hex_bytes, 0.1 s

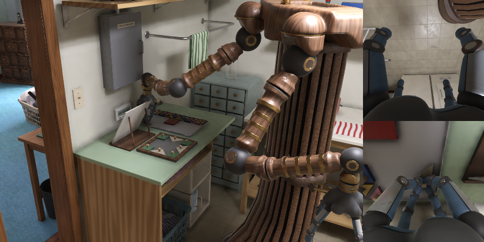R -229 925 2187, -5 100 3, -96 -4 -27, 12, tips 0 -15 180, 16 0 180, 0 16 180, -15 0 180. L 539 822 956, 0 100 0, -23 0 97, 195, tips 0 110 179, 110 0 179, 0 -110 179, -110 0 179. Base. Camera 959, 0 39 92, 100 -1 0

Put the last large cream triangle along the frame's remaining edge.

800800800800800800FFF8008227EB7B98007E28007C77E383A8007E1800800800800800800000800800800800800800800800800800800800800800800
